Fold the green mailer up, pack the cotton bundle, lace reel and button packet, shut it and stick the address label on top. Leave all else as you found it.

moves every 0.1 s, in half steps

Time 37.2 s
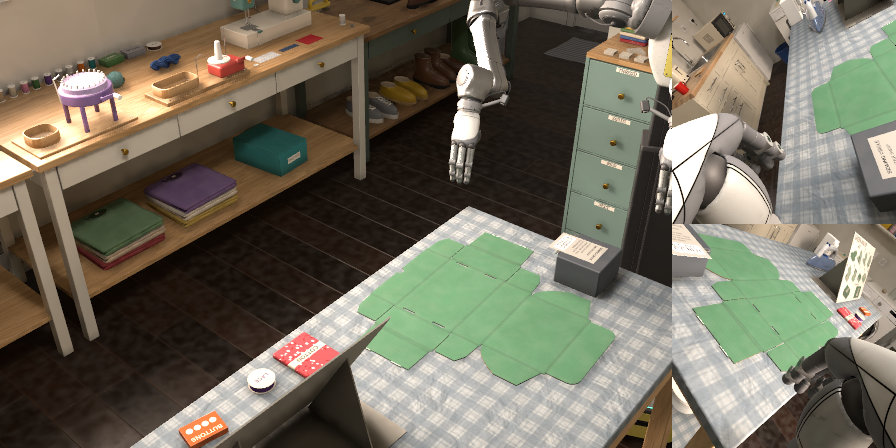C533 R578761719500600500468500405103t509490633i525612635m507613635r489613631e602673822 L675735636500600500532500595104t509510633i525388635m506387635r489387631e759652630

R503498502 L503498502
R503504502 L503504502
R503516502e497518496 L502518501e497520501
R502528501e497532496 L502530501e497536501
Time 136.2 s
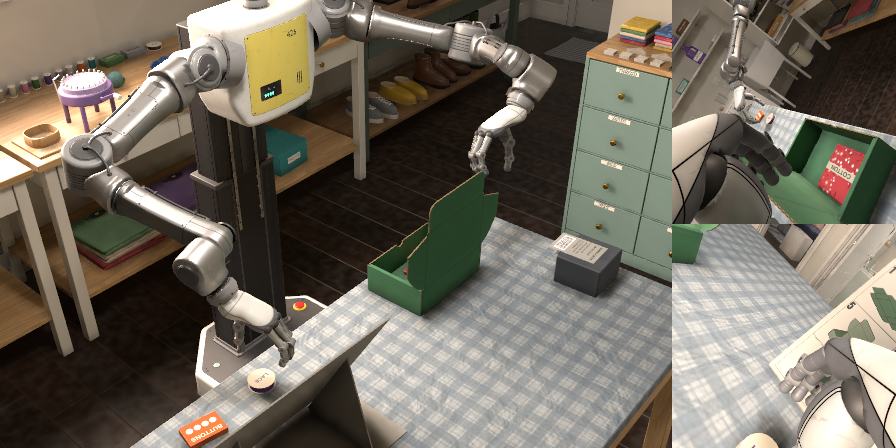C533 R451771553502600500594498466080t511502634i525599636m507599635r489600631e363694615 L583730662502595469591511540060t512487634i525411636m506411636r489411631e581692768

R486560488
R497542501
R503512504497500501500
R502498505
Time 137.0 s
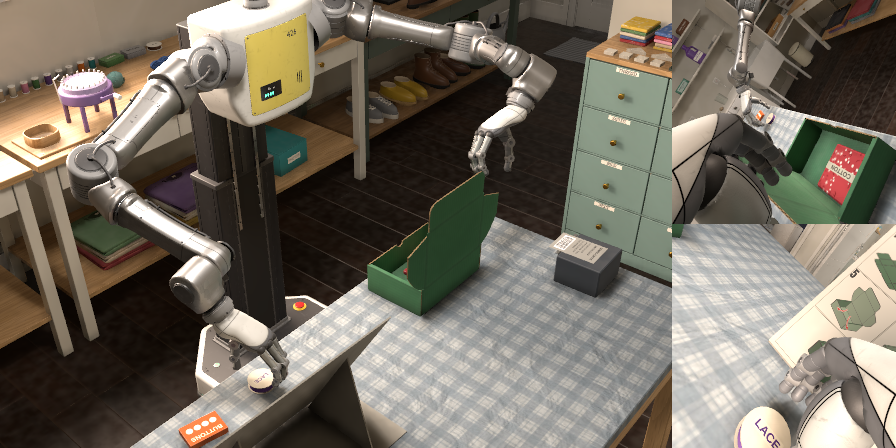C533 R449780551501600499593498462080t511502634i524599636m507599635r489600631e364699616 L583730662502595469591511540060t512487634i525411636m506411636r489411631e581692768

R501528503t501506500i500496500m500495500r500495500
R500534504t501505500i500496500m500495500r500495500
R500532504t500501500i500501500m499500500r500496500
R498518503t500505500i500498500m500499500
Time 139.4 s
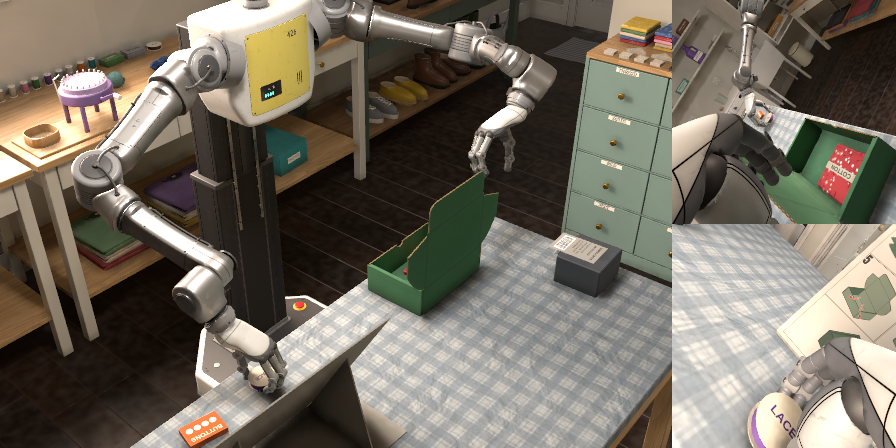C533 R450784551501600500593499462046t514522634i525585635m506584635r488579631e366703616 L583730662502595469591511540060t512487634i525411636m506411636r489411631e581692768

R510428515t500511498i500493500
R525434530t500511498
R550450553t500510498
R574468576t500510498
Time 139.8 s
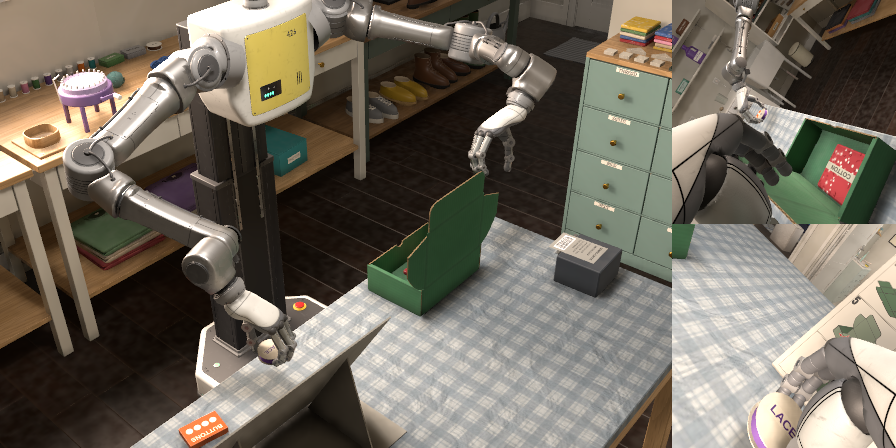C533 R455773557501600499593499462046t514523634i525585636m506585636r488579631e363696616 L583730662502595469591511540060t512487634i525411636m506411636r489411631e581692768

R589480591t500510498i499493499
R592482593t500511498
R591482595t500511498
R591482595t500511498
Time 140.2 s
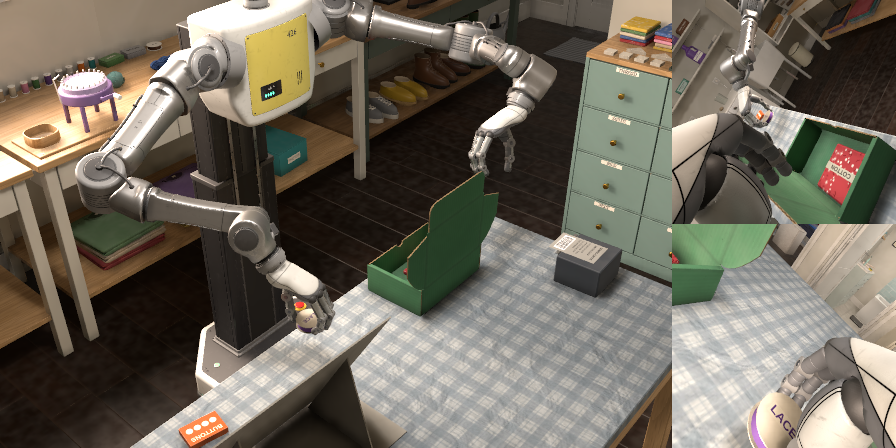C533 R477769579501600499592499462046t514522634i525585635m506584636r488579631e368704615 L583730662502595469591511540060t512487634i525411636m506411636r489411631e581692768

R593482596499498497500t500511498
R593482596t500511498
R591484595t500511498
R591484595t500511498
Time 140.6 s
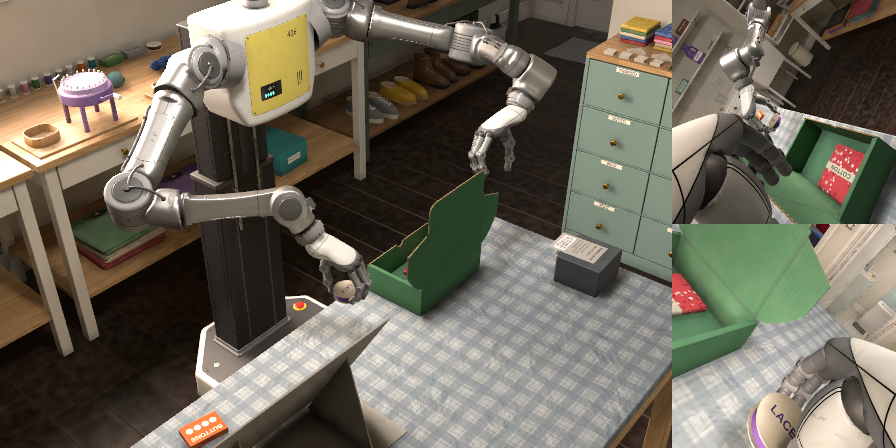C533 R496765598501600499593498463046t514522634i525585635m506584636r488579631e381716615 L583730662502595469591511540060t512487634i525411636m506411636r489411631e581692768

R591486595t500511498
R592490593t500511498
R597496589t500511499
R598502583t500511499
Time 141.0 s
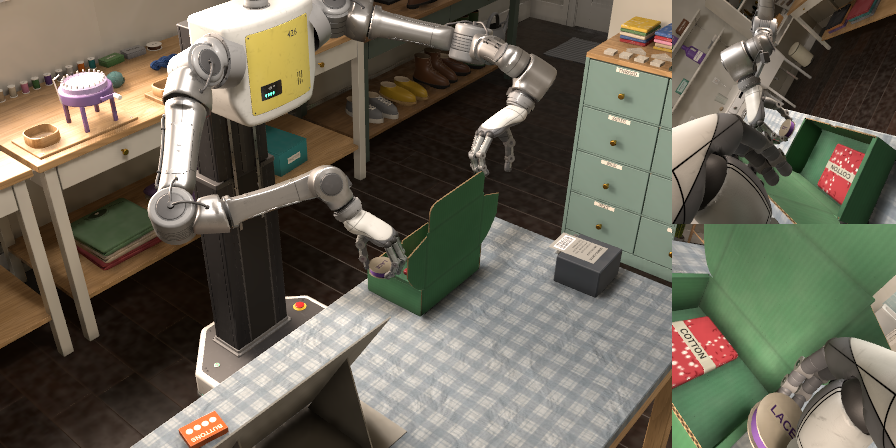C533 R517764617501600499593498463046t514522634i525585635m506584636r488579631e402727616 L583730662502595469591511540060t512487634i525411636m506411636r489411631e581692768

R589516566t500511498
R572536543t500511498e577528523
R544560520t500511498
R516578504t500511498
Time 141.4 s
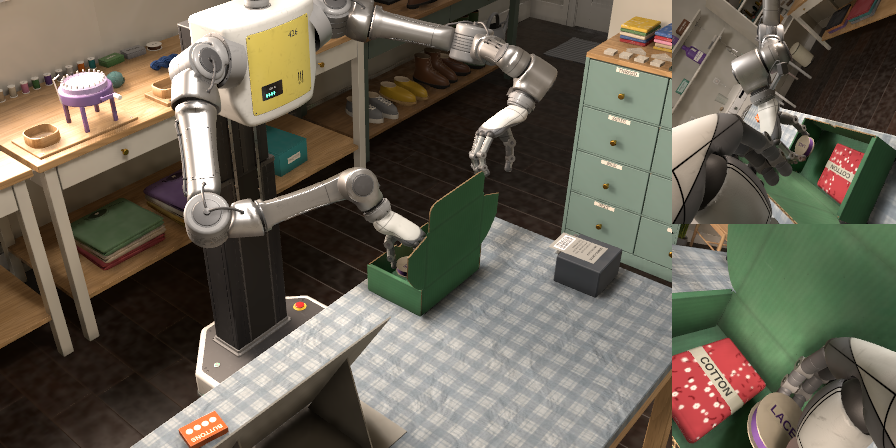C533 R530772625501600499593499463046t514522634i525585635m506584636r488579631e419734621 L583730663502595469591511540060t512487634i525411636m506411636r489411631e581692768

R499572497t500511498
R495552497t500511498
R497536498t500511498m500495499
R497530501t500511498
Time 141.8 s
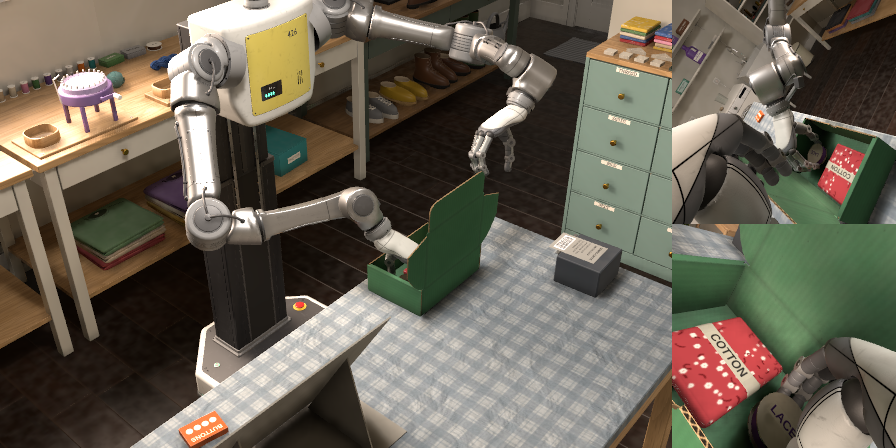C533 R531785625501600499593498463046t514522634i525585635m506584636r488579631e418739625 L583730662502595469591511540060t512487634i525411636m506411636r489411631e581692768

R497518501t500511498
Rt500511498
R497500501t500511498
Rt500510498
Rt500509499i499494500m500496499
Rt500504500i500497500m500498500
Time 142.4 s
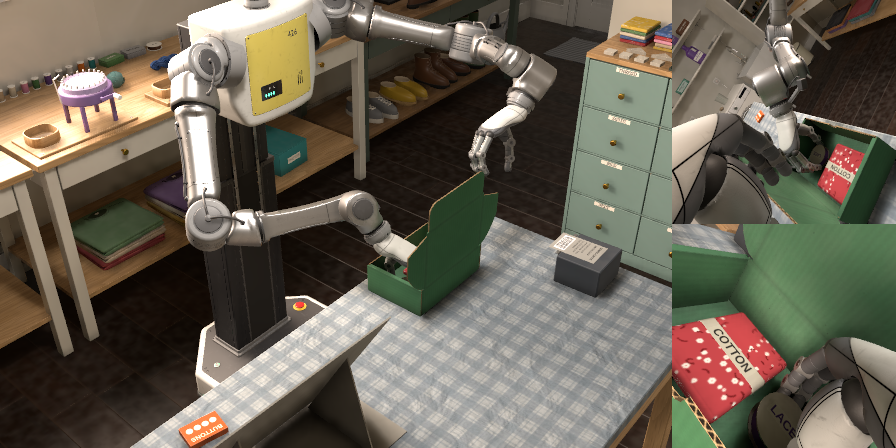C533 R530786625502600499593498463046t514522634i525585635m506584636r488579631e418740626 L583730662502595469591511540060t512487634i525411636m506411636r489411631e581692768

Rt500500501i501500500m500501500
Rt500499500i500501500r500501500
Rm500501500
Rt500499500i499501500m500501500r500502500
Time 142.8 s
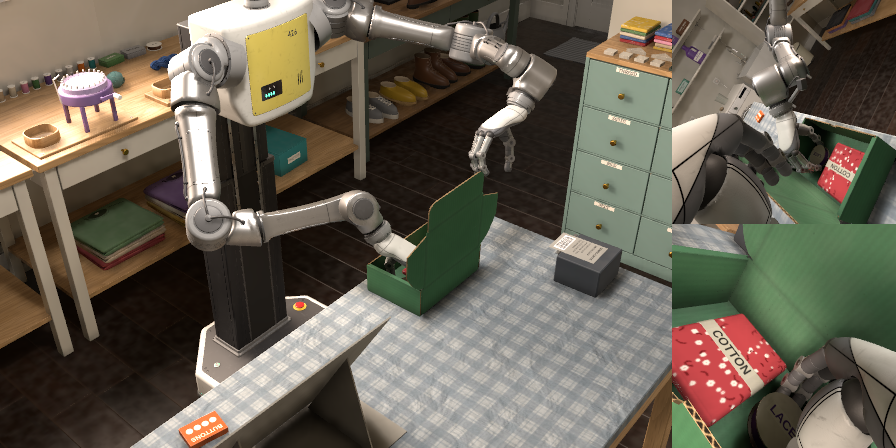C533 R530786625501600499593498463049t514521634i525587636m506586636r488579631e418740626 L583730662502595469591511540060t512487634i525411636m506411636r489411631e581692768

Rt500498500i500502500m500502500r500503500
Rt499493500i500506500m500505500r500507500
Rt498488500i500507500m500506500r500511500
Rt498486500i500505500m500504500
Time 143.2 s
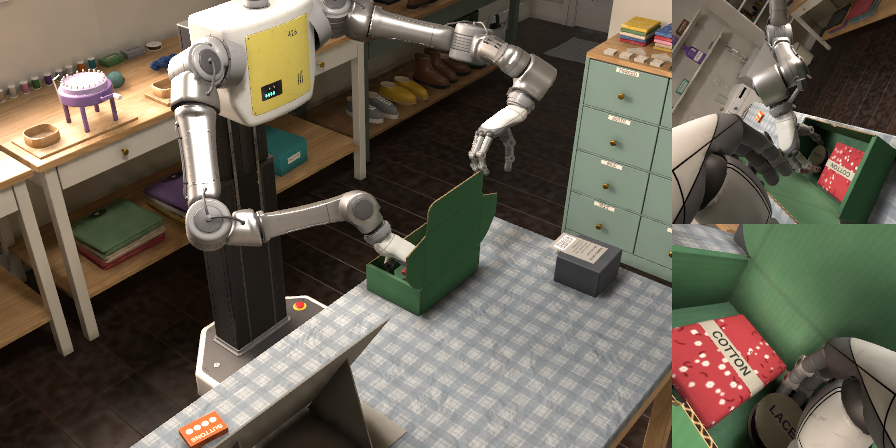C533 R531786625501600499593498463058t513517634i525592636m506590636r488586632e418740626 L583730662502595469591511540060t512487634i525411636m506411636r489411631e581692768

Rt498488499i500501499m500501499
Rt499492499i500498500
R497498501i500497500
R495468504
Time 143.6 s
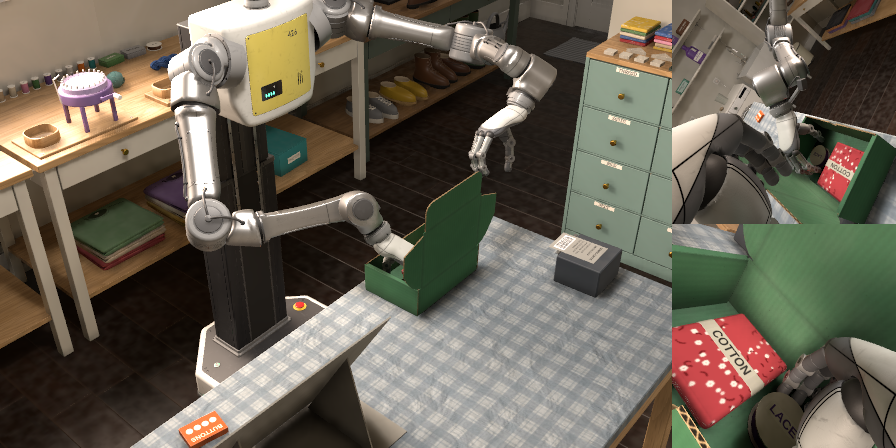C533 R530787625501600499593498463070t511505633i525592635m506591635r488591631e417740626 L583730662502595469591511540060t512487634i525411636m506411636r489411631e581692768

R491426509t500502500
R487400511t501505501e502460469
R483400514t500503501i500503500m500503501r500503500e502456467
R464418494t500498500i500506500m500506500r500507500
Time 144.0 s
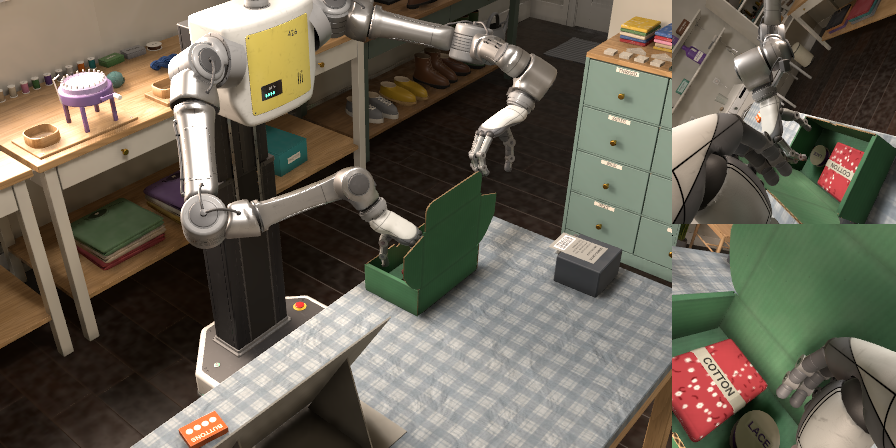C533 R528769627502600499593497463067t512508634i525592635m506592635r488592631e417733621 L583730662502595469591511540060t512487634i525411636m506411636r489411631e581692768

R439446466i500506500
R416470441
R401488426500502500500m500501500
R400498416500508500500
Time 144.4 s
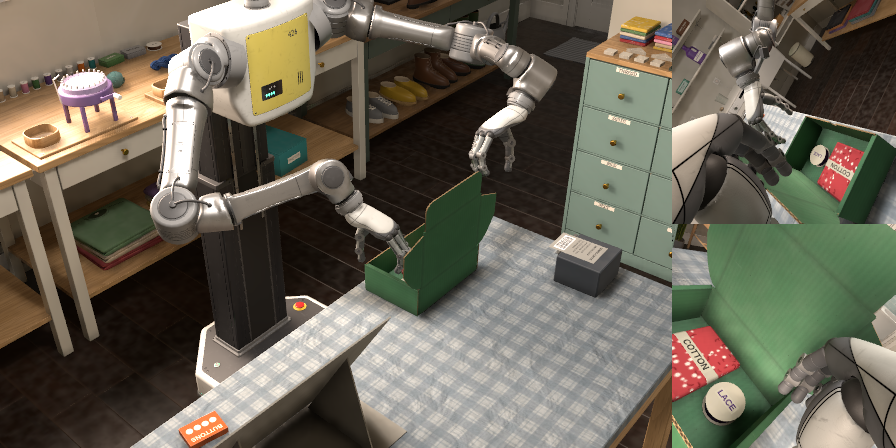C533 R512761615502600499593497462076t511505633i525597635m506597635r488598631e400726616 L583730662502595469591511540060t512487634i525411636m506411636r489411631e581692768

R405502412500512500500
R410504408502514501500
R411506406499516502500
R413506405499518502500e433458501
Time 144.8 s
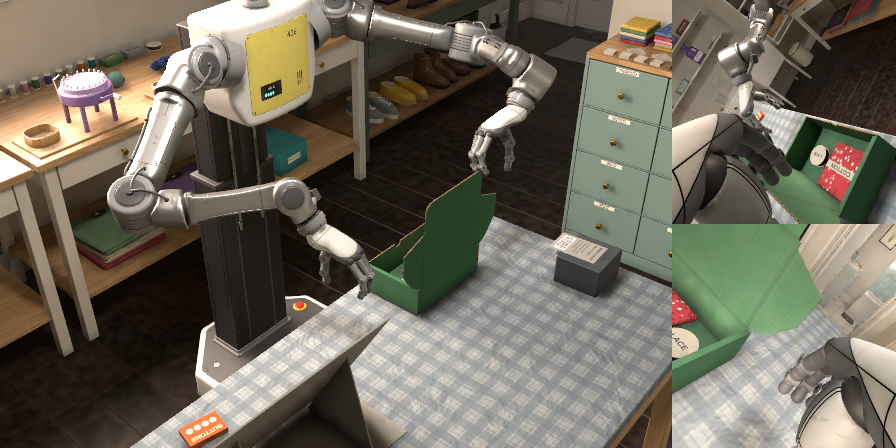C533 R495762598502600499589498455076t511505633i525597635m506598635r488598631e380717616 L583730662502595469591511540060t512487634i525411636m506411636r489411631e581692768

R413508405500518500500e442456502
R412506404500518500500e447460505
R411506406500518500500
R412506407499518502500
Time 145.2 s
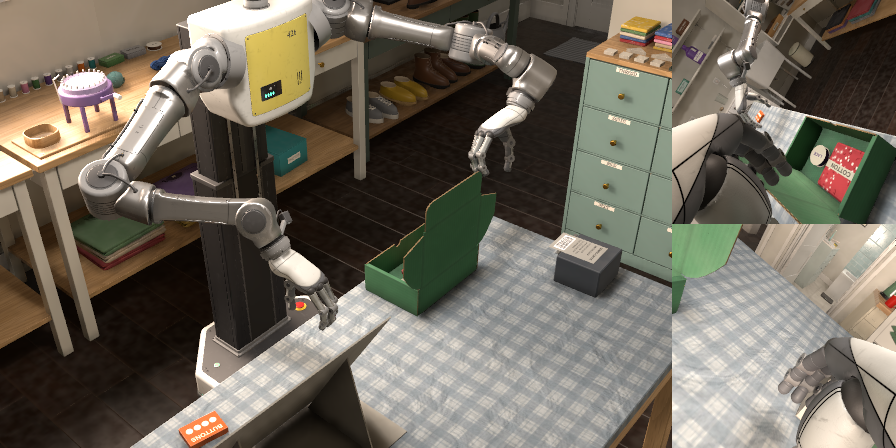C533 R476764577502600499582498443076t511505633i525597635m506598635r488598631e367708617 L583730662502595469591511540060t512487634i525411636m506411636r489411631e581693768

R412506407497516501500
R413504405497516501500
R412504407498518499500
R412504407500518500500
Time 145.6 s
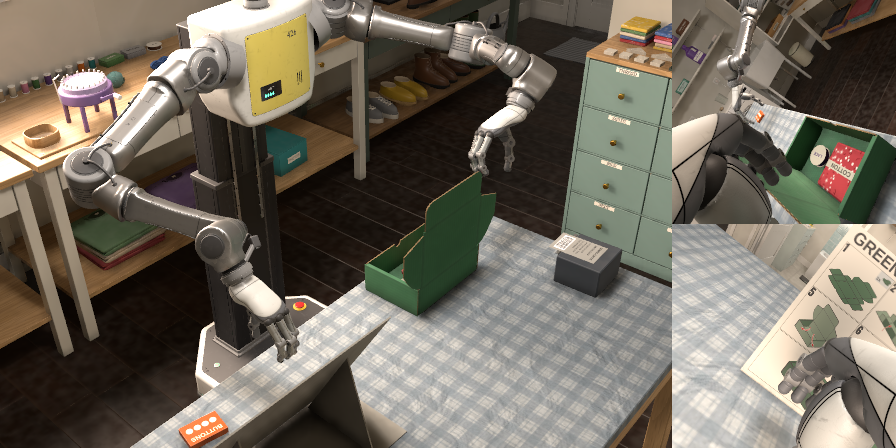C533 R455766554502600499574498432076t511505633i525597635m506598635r488598631e361702618 L583730662502595469591511540060t512487634i525411636m506411636r489411631e581693768

R412506407499518502500
R413504405497518501500
R414506408497518501500
R417508412499518502500
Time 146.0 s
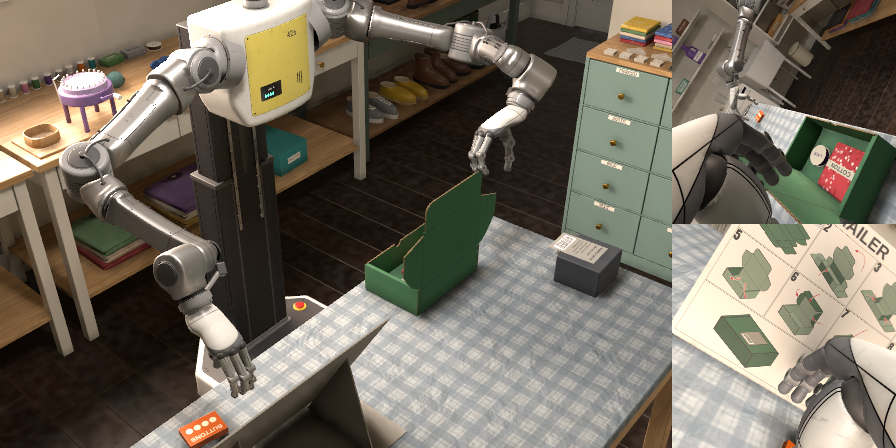C533 R437768533502600499564498423076t511505633i525597635m506598635r488598631e361699617 L583730662502595469591511540060t512487634i525411636m506411636r489411631e581693768

R423514417499516502500
R444538441497510501500
R471564470497506501500
R492558493
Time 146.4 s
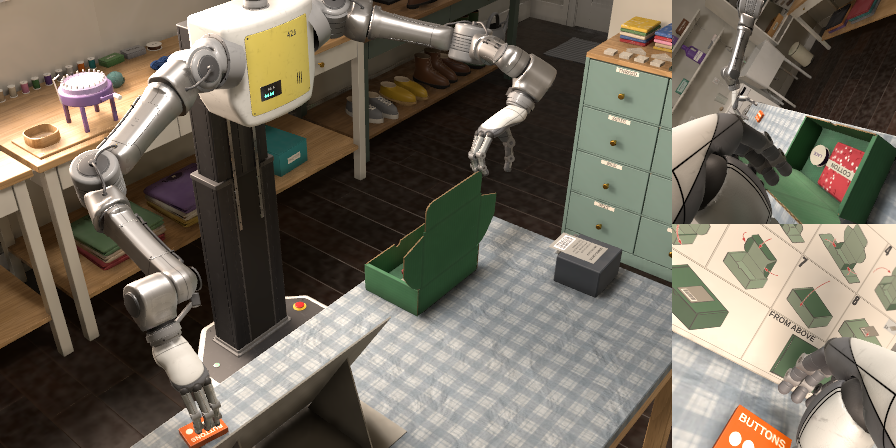C533 R424776519502600499558498418076t511505633i525597635m506598635r488598631e367704616 L583730662502595469591511540060t512487634i525411636m506411636r489411631e581693768

R501526503
hold
hold
hold
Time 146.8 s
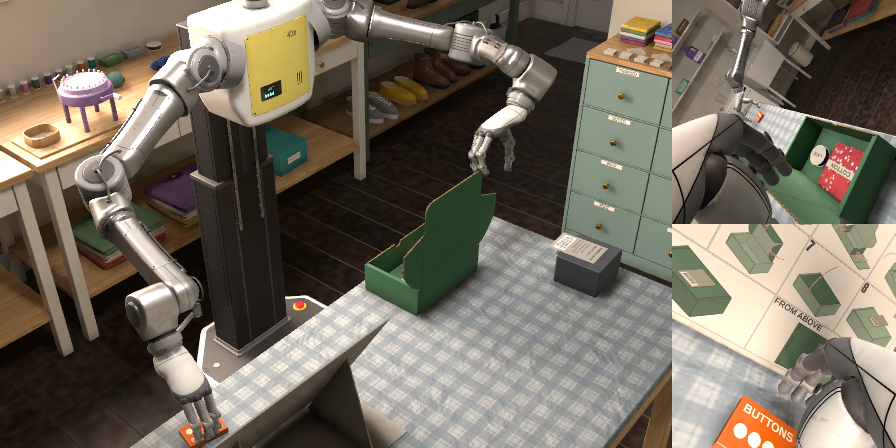C533 R424779519502600498557497418076t511505633i525597635m506598635r488598631e368706616 L583730662502595469591511540060t512487634i525411636m506411636r489411631e581693768

hold
hold
R503496504
hold
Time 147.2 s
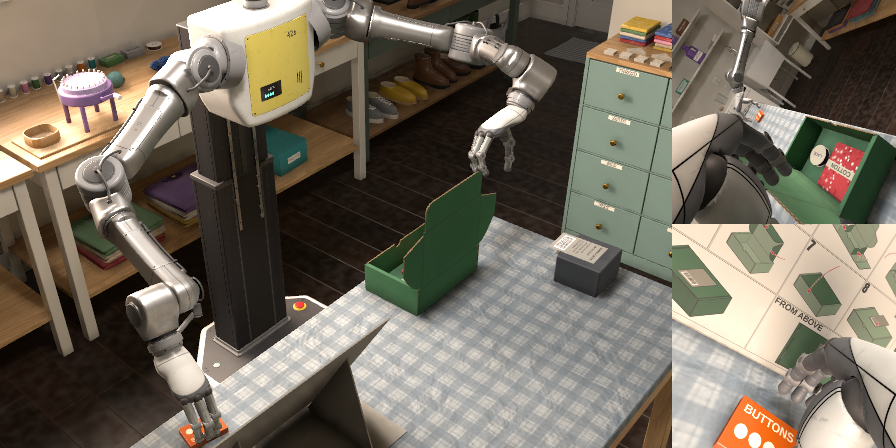C533 R424780519501600498557498418076t511505633i525597635m506598635r488598631e368706616 L583730662502595469591511540060t512487634i525411636m506411636r489411631e581693768

R502496505
hold
hold
R499512502t501504500i500498500m500497500r500498500
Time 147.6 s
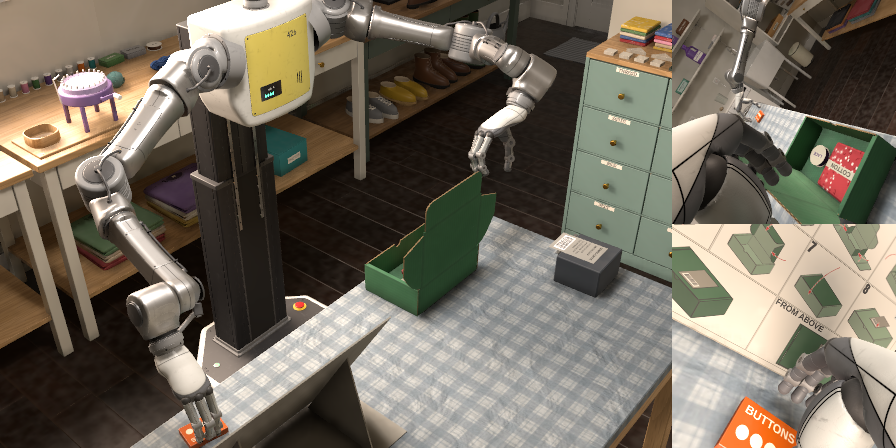C533 R424780519502600498557498418076t511505633i525597635m506598635r488598631e368706616 L583730662502595469591511540060t512487634i525411636m506411636r489411631e581693768

R501528503t501506500i500495500m500495500r500495500
R500536504m500495500
R500532504i500495500m500496500r500495500
R500518504t500505500i500498500m500499500
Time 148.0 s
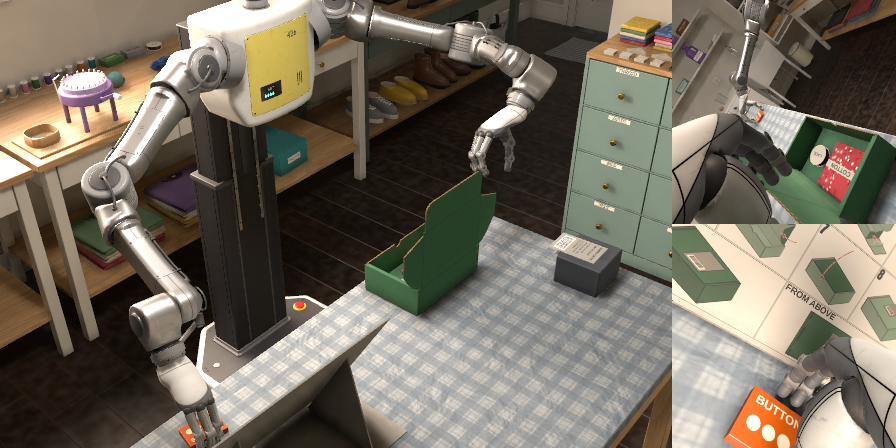C533 R424787519502600498557498418066t512510633i525592635m506592635r488593631e371710616 L583730662502595469591511540060t512487634i525411636m506411636r489411631e581693768

Rt500501500m500499500r500499500
Rt500501501i500499500m500499500r500499500
Rt500502501i500498500r500498500
Rt501505500i500495500m500495500r500495500
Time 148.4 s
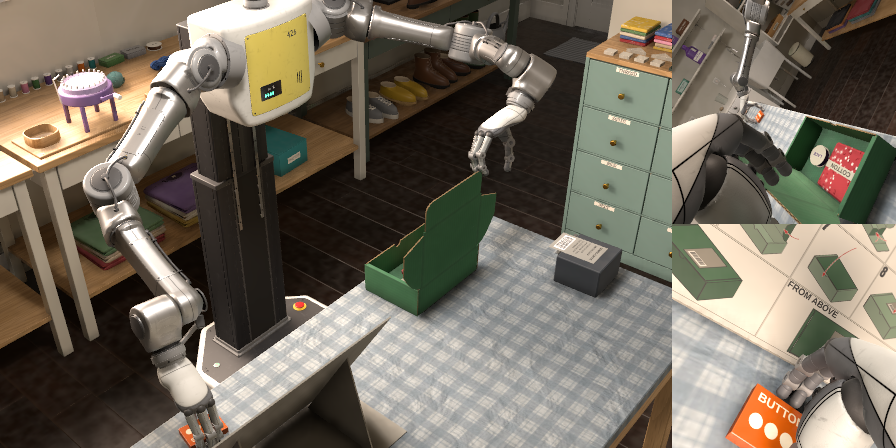C533 R424787519501600498557498418063t512511634i525591635m506591635r488591631e371711616 L583730662502595469591511540060t512487634i525411636m506411636r489411631e581693768

Rt501508500i500492500m500492500r500492500
Rt502511500i500490500m500490500r500490500
Rt500503500i500499500m501500500r500495500
R501502503t500507500i500498500m500501500r500497500
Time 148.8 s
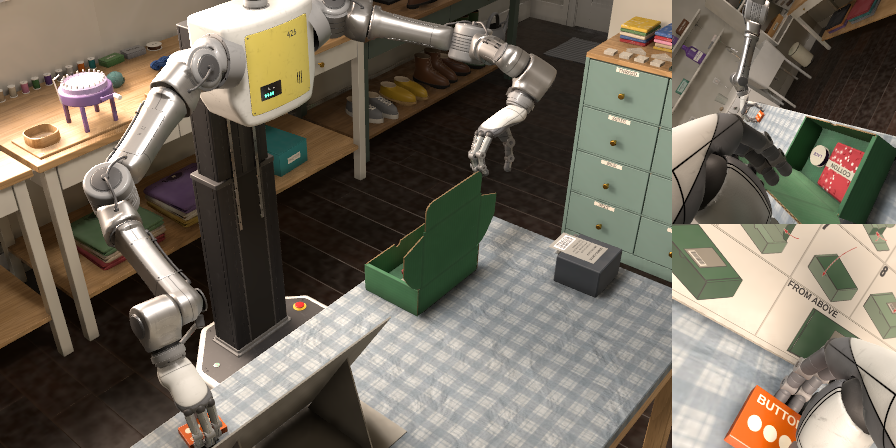C533 R424787519501600498557498418054t513514634i525584636m507584635r488583632e371711616 L583730662502595469591511540060t512487634i525411636m506411636r489411631e581693768

Rt501511499i499497500m500500499
Rt501511499i499496499
Rt501513499i500495499m500497500
Rt501512499m500497500
Rt501512499r500497499
Rt501512499i499495500
Rt501513499
R501496503t501513499r500498500
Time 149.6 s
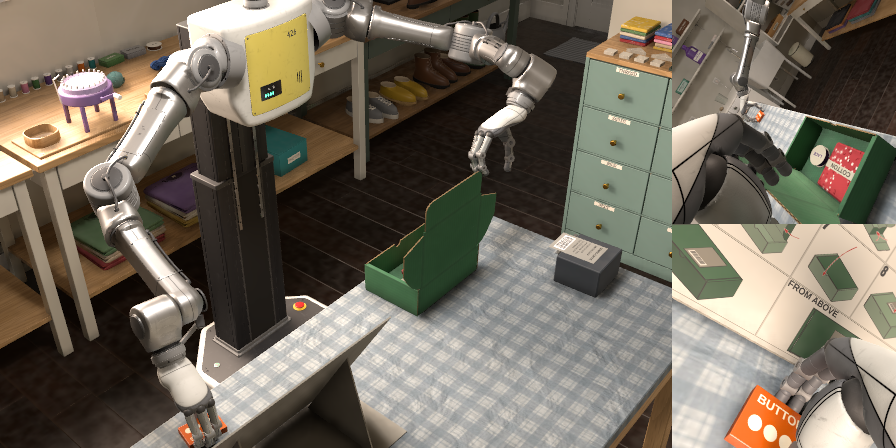C533 R424787519501600499557498418051t513515634i525582635m507583635r488582631e372711616 L583730662502595469591511540060t512487634i525411636m506411636r489411631e581693768

R501468503t501513499i500495499
R503438504t500512499e482462495
R513428521t500511499
R529438542500498500500t500511498
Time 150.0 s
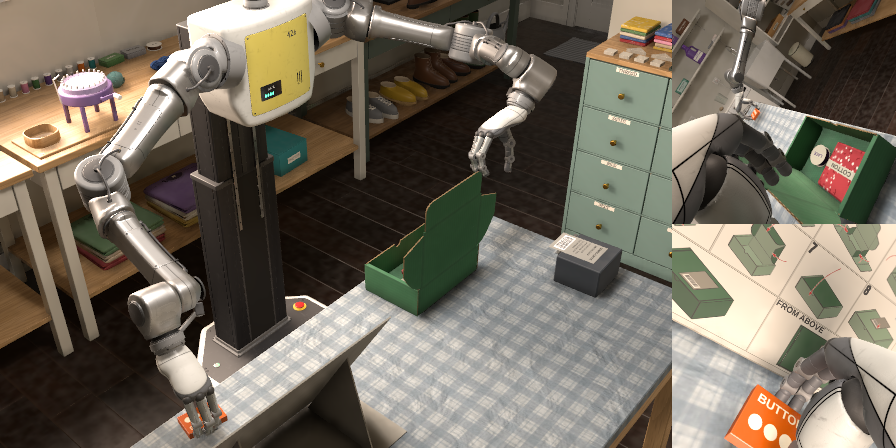C533 R426778520501600498557498418050t513516634i525582635m507583635r488583632e367704616 L583730662502595469591511540060t512487634i525411636m506411636r489411631e581692768

R554458567500494500500t500511498
R576476586500494500500t500511498
R586486596500494500500t500511499
R589488598501492498500t500511499
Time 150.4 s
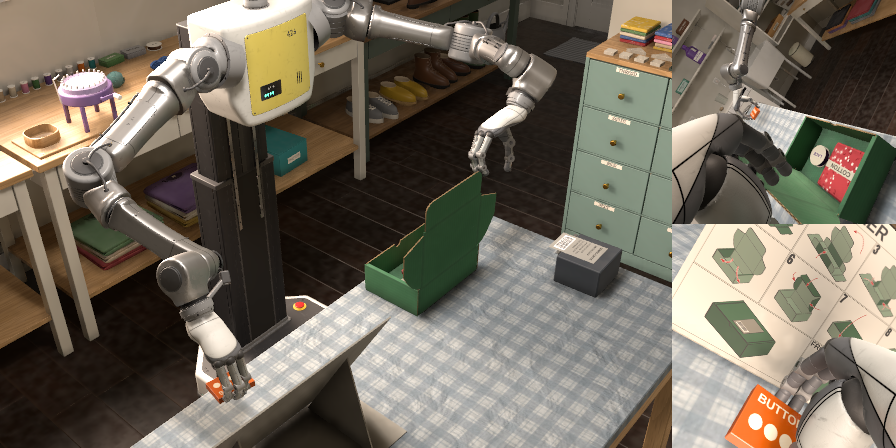C533 R440772537501600497560497420050t513516634i525582635m507583635r488583632e361703618 L583730662502595469591511540060t512487634i525411636m506411636r489411631e581692768

R588488600503492499500t500511499
R587486602503492499500t500511499
R587486602501492498500t500511499
R587488599500492500500t500511499
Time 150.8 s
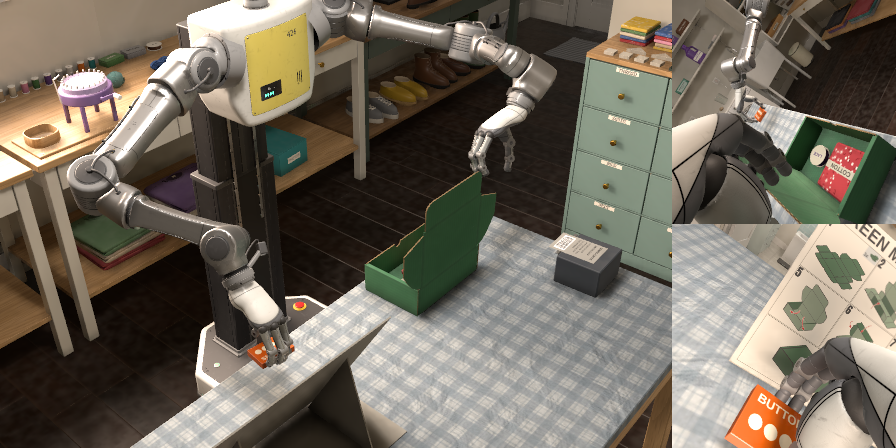C533 R459769558501600498565497424050t513516634i525582635m507583635r488583632e363709620 L583730662502595469591511540060t512487634i525411636m506411636r489411631e581692768

R587488599500492500500t500511499
R587486599501492498500t500511499
R587486599503494499500t500511499e556536490
R588488600502494501500t500511499
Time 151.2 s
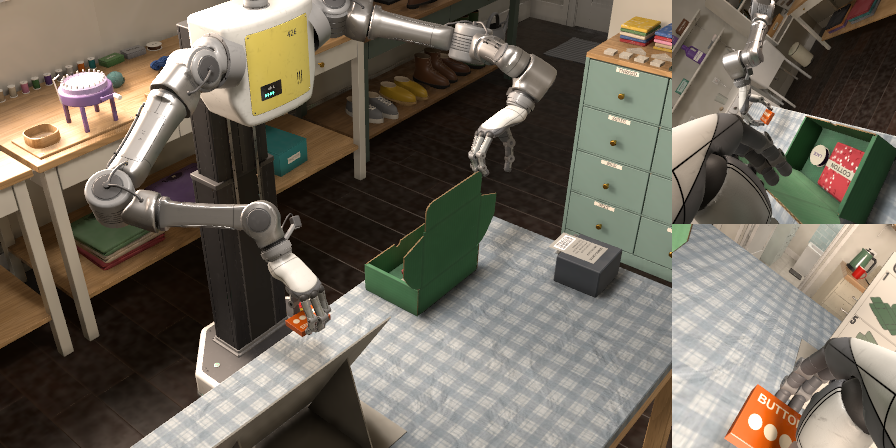C533 R477767578502600498568497427050t513516634i525582635m507583635r488583632e372717619 L583730662502595469591511540060t512487634i525411636m506411636r489411631e581692768

R588486600500492500500t500511499
R587486599500492500500t499511499
R587488599500492500500t499511499
R587490599t499511499
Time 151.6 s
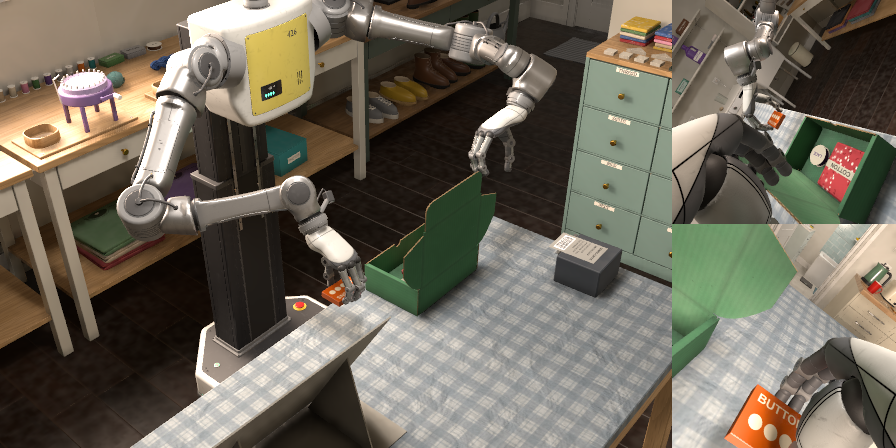C533 R496765599501600498572497431050t513516634i525582635m507583635r488583632e388727618 L583730662502595469591511540060t512487634i525411636m506411636r489411631e581692768

R588492597503496499500t499511498m500497499e602538507
R590494597503496499500t499511498e609532511
R591496595t499511499e613532520
R590498597t499511499e615530528
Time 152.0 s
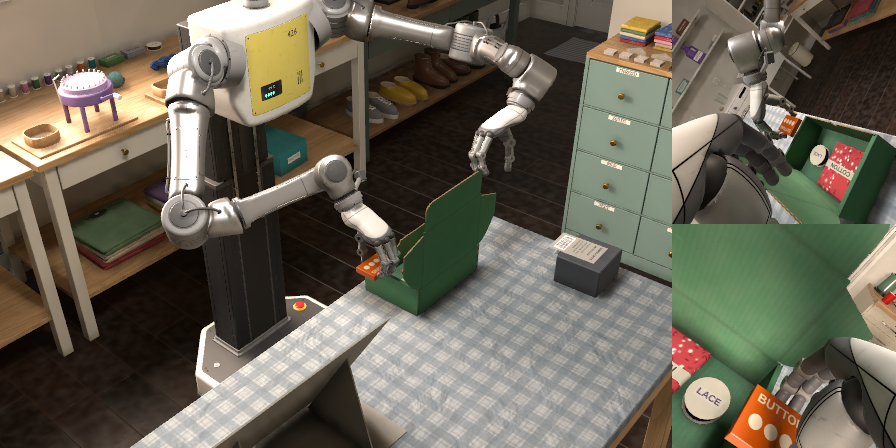C533 R515764620502600499574498432050t513516634i525582635m507583635r488582632e410734621 L583730662502595469591511540060t512487634i525411636m506411636r489411631e581692768

R591500595t499511499e617526533
R591500590t499512499e616520538
R595506576t499512499e610510541
R592518556t499512499e598504541
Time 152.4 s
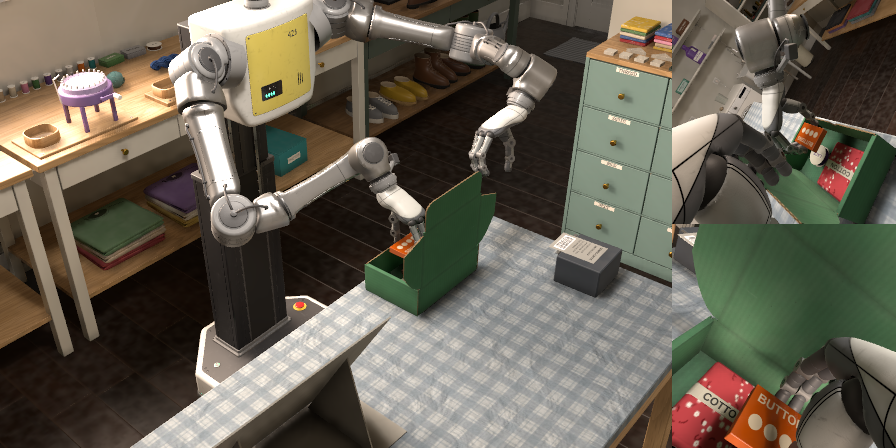C533 R535765638501600499573498432050t513516634i525582635m507583635r488582632e434739629 L583730663502595469591511540060t512487634i525411636m506411636r489411631e581692768

R566544530t499511499e559508533
R534566505t499511499
R510566494t499511499
R499552493t499512499
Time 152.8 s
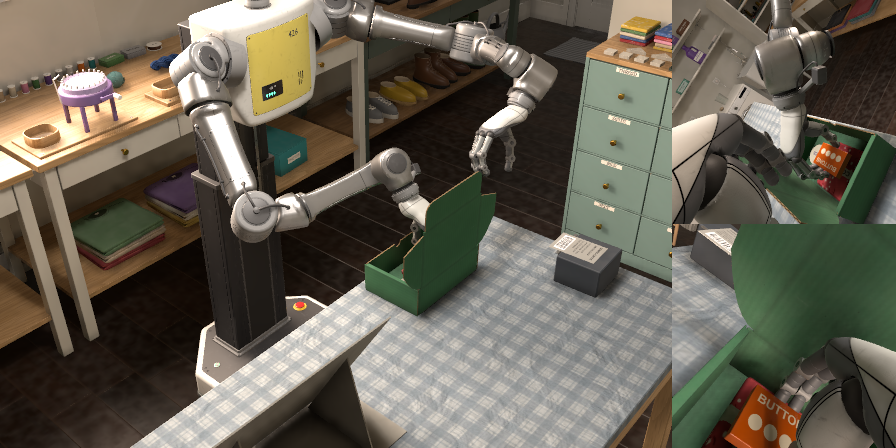C533 R546776642501600499574499432050t513516634i525582635m507583635r488582632e442742635 L583730663502595469591511540060t512487634i525411636m506411636r489411631e581692768

R496540495t499512499
R498530499t499512499
R497516501t499511498
R497504501t499511498
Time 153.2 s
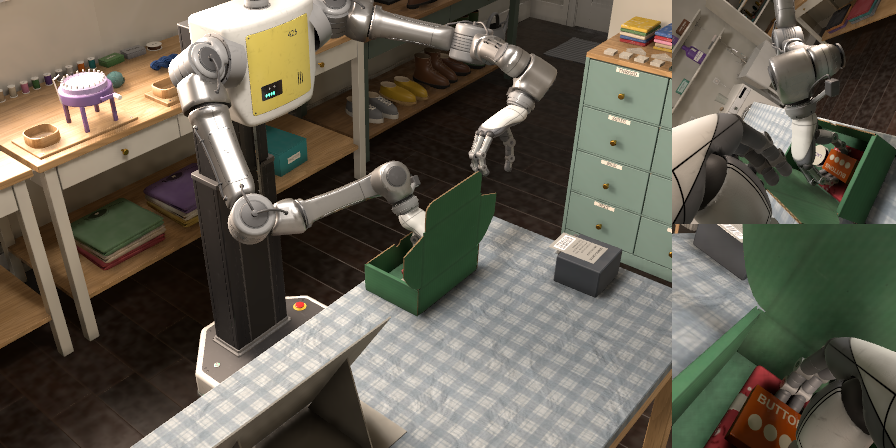C533 R546783642502600499574498432050t513516634i525582635m507583635r488582632e440744637 L583730663502595469591511540060t512487634i525411636m506411636r489411631e581692768

Rt499511498
Rt499511499
Rt498511499
Rt498511499
R495498497t498511499
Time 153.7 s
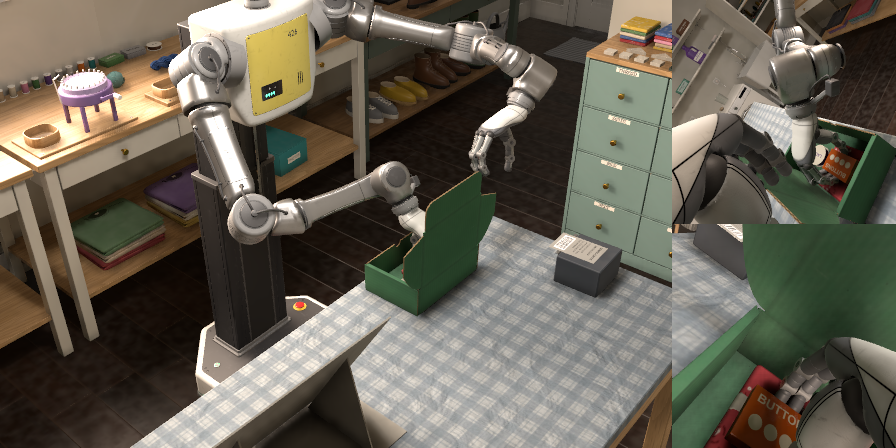C533 R546783641502600499574498432050t513516634i525582635m507583635r488582632e440744637 L583730663502595469591511540060t512487634i525411636m506411636r489411631e581692768

R493500496t498512499
R495500497t498512499
Rt498511499
Rt498511499r501497499
Rt498511499
Rt499508499i500496500m500498500r500498500
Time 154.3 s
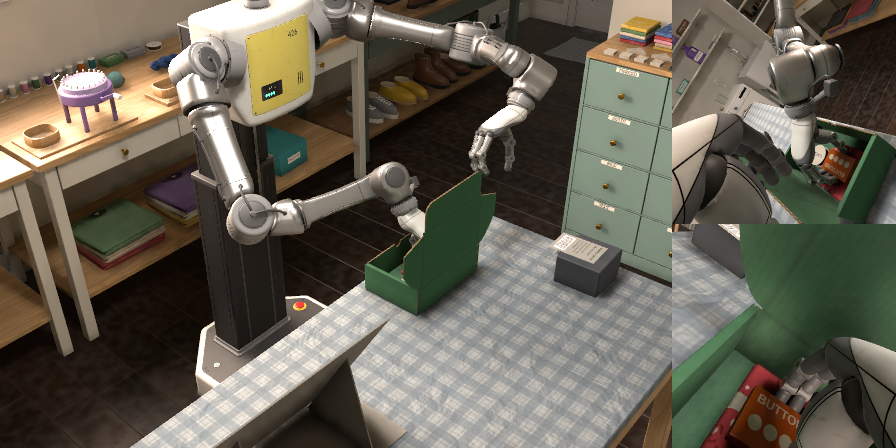C533 R545783641501600499574498432050t513516634i525582635m507583635r489582631e440744637 L583730663502595469591511540060t512487634i525411636m506411636r489411631e581692768

Rt500502500i500499500m500499500r499500500
Rt500499500i500501500m500501500r499501500
Rr500501500
Rt500499500i500501500m500501500r500501500
Rt500499500i500501500m500501500r500501500
Rt499496500i500504500m500503500r500503500
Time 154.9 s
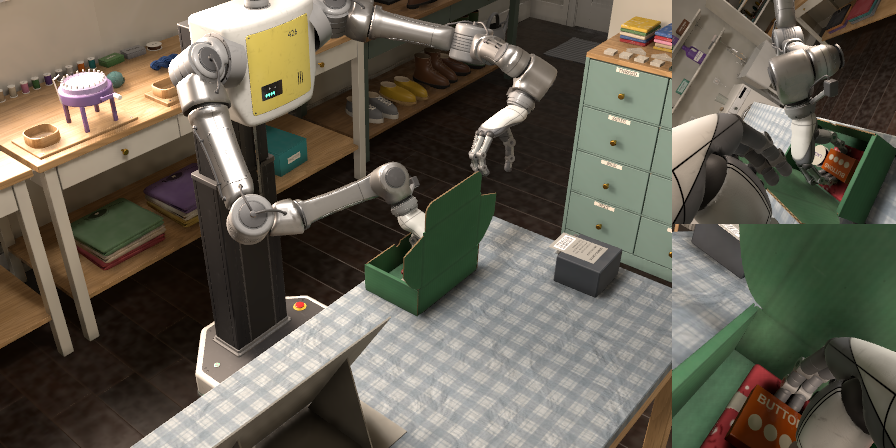C533 R545783641502600499574498432054t513514634i525584635m507584635r488584631e440744637 L583730663502595469591511540060t512487634i525411636m506411636r489411631e581692768

Rt499495500i500505500m500505500r500506500
hold
hold
R496490503
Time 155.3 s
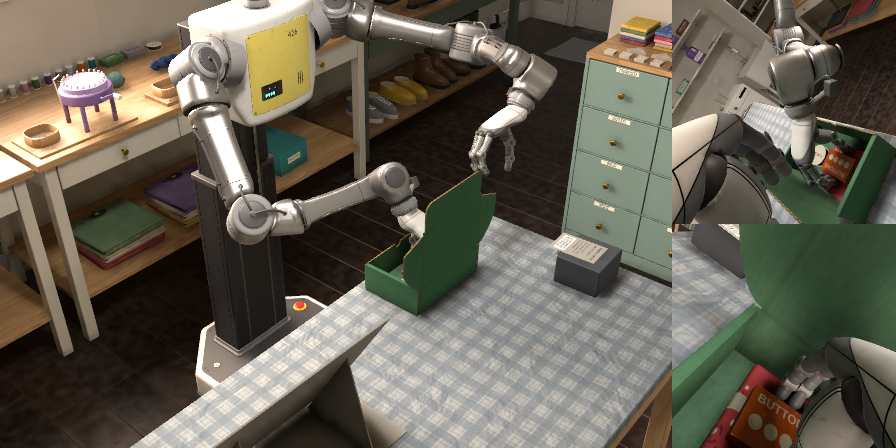C533 R545783641502600499574498432062t512511634i525589635m507589635r488590631e440744637 L583730663502595469591511540060t512487634i525411636m506411636r489411631e581692768

R492452507e507484488
R485416510t500501500r501500500e510474478
R481402510498496499500t500507500i500497500m500499501e508468473
R476408505498488499500t500502500i499500500m500500501
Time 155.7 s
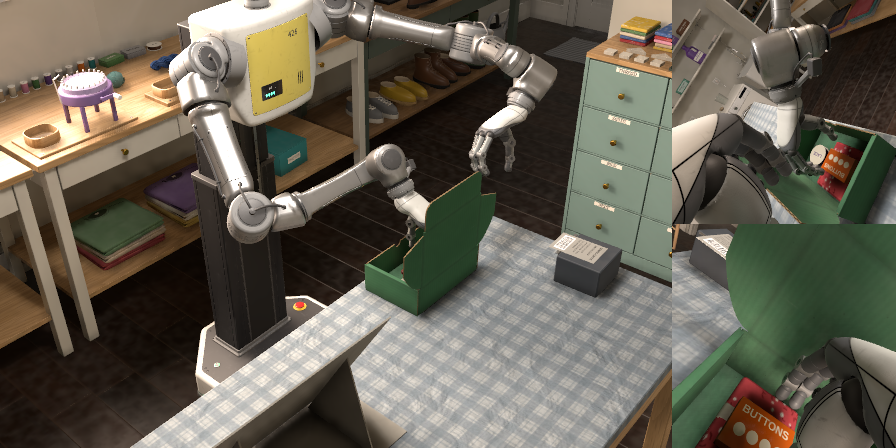C533 R543772642502600499574498433062t512510634i525589635m507589635r489590631e440740633 L583730663502595469591511540060t512487634i525411636m506411636r489411631e581692768

R473422492495470497500t500504500i500498500m500499500
R464438478493454496500t500499500i500501500m499500500
R458446469492444493500
R455450466493440492500m500501500
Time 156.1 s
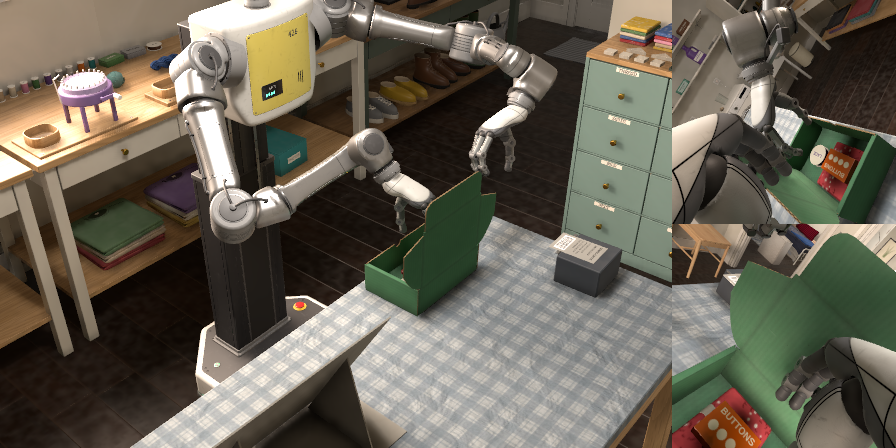C533 R537755639506600495590492458059t512513634i525588636m506589635r489590631e430732622 L583730663502595469591511540060t512487634i525411636m506411636r489411631e581692768

R455452466493440492500
R457452467493440492500
R460450466493438492500
R460452466492438493500
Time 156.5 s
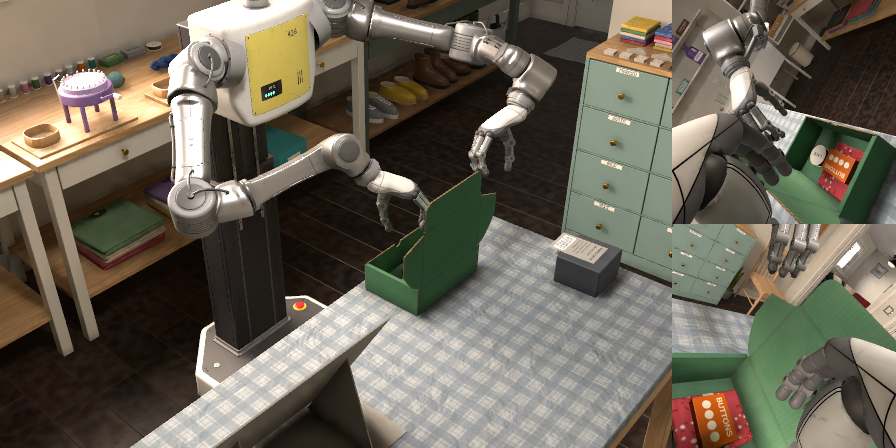C533 R528746631515599493599485502059t512513634i525588635m507589635r489590631e412718611 L583730662502595469591511540060t512487634i525411636m506411636r489411631e581692768

R463454463492440493500
R469460464492440493500
R479462463492440493500
R490466465492440493500 L492498498498504499500
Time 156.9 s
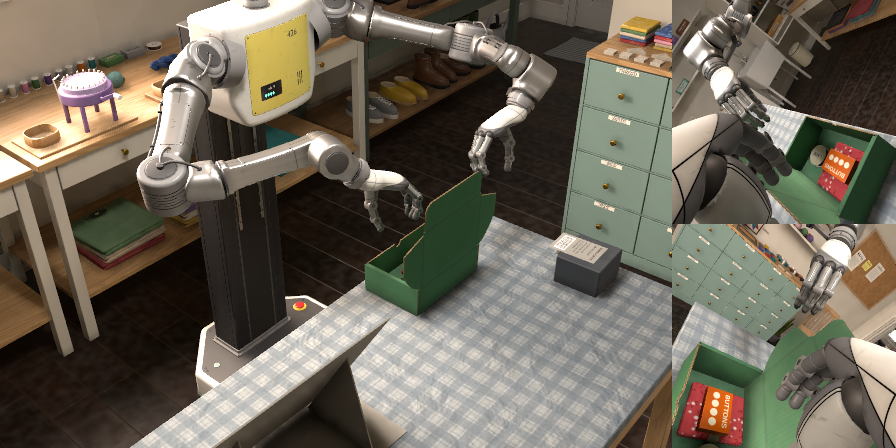C533 R522738624522597495587483545060t512513634i525588635m507589635r489590631e403698604 L583730662502595469591511540060t512487634i525411636m506411636r489411631e581692768

R500472463492440493500 L472500480496520495500
R507476463491440492500 L454500460494534494500
R513482461489442491500 L454500447496538495500
R516484459488442493500 L468498450497532496500
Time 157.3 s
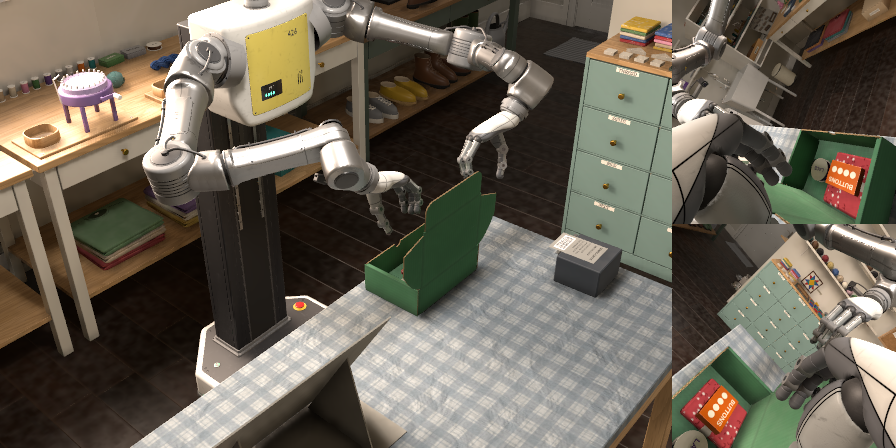C533 R523733617528596498563483576060t512513634i525588635m507589635r489590631e410693603 L577730656499594466597509524060t512487634i525411636m506411636r489411631e579693757

R516486459490440494500 L483498472498518499500
R516486459488440493500 L493498496498506499500
R516488459487440495500
R515488460487446495500 L501496507500500500500
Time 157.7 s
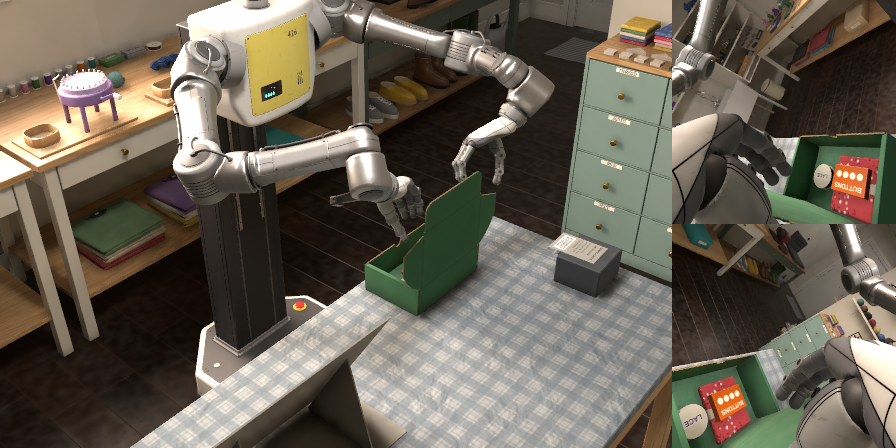C533 R528731606534594505518489598060t512513634i525588635m507589635r489590631e427692604 L574730651497594465599508512060t512487634i525411636m506411636r489411631e577692751

R509492475492468498500
hold
hold
hold
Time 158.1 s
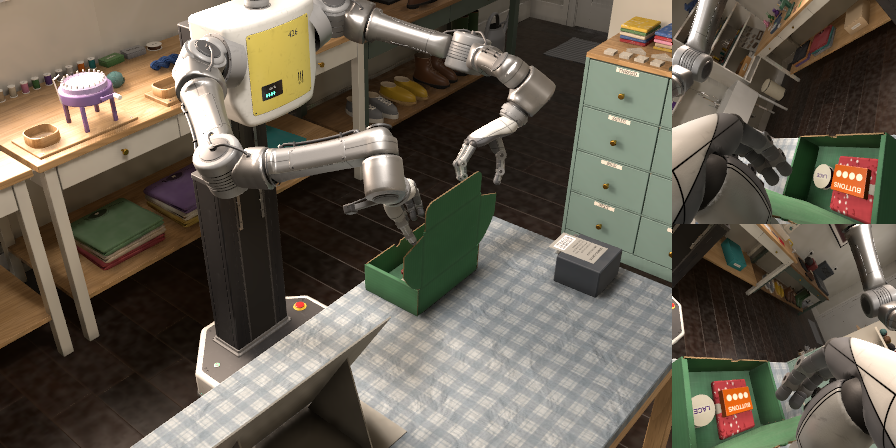C533 R529730602534594507504492600060t512513634i525588635m507589635r489590631e434690606 L574730651496594466599508512060t512487634i525411636m506411636r489411631e577692751

hold
hold
R502498505
R502498505 L500498504
